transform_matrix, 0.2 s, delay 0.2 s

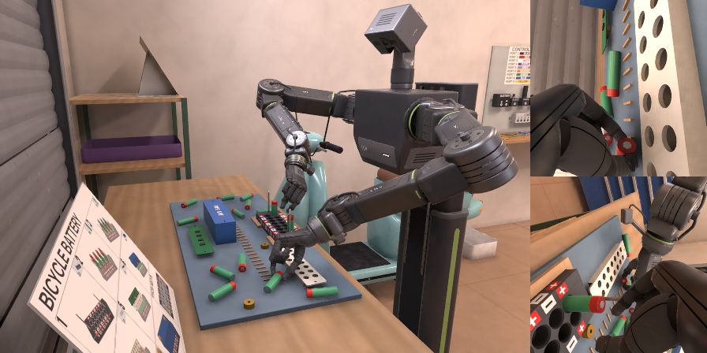R 431 49 103, 55 7 -83, -7 100 4, 14, tips 13 21 105, 13 58 106, 5 36 61, -8 35 52, -18 33 47. L 529 264 28, 52 37 -77, -71 69 -13, 5, tips 12 -26 104, 13 -51 105, 5 -37 59, -8 -34 52, -17 -33 47. Base. Camera 791 997 461, -29 -92 -26, -95 30 -1
right matrix: -0.831 -0.073 0.551 0.431 -0.040 0.997 0.071 0.049 -0.555 0.037 -0.831 0.103; gripper: 0.014; thumb: 0.013 0.021 0.105; index: 0.013 0.058 0.106; middle: 0.005 0.036 0.061; ring: -0.008 0.035 0.052; little: -0.018 0.033 0.047
left matrix: -0.485 -0.707 0.515 0.529 -0.614 0.694 0.375 0.264 -0.623 -0.135 -0.771 0.028; gripper: 0.005; thumb: 0.012 -0.026 0.104; index: 0.013 -0.051 0.105; middle: 0.005 -0.037 0.059; ring: -0.008 -0.034 0.052; little: -0.017 -0.033 0.047
base: 0.000 0.000 0.000

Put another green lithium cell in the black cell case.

right matrix: -0.920 0.326 0.218 0.449 0.334 0.943 -0.002 0.006 -0.206 0.071 -0.976 0.106; middle: 0.005 0.036 0.062; ring: -0.008 0.034 0.055; little: -0.017 0.033 0.049
left matrix: -0.591 -0.772 0.234 0.503 -0.768 0.627 0.132 0.201 -0.248 -0.102 -0.963 0.100; gripper: 0.000; thumb: 0.013 -0.039 0.100; index: 0.015 -0.038 0.100; middle: 0.006 -0.037 0.054; ring: -0.008 -0.034 0.049; little: -0.017 -0.033 0.045
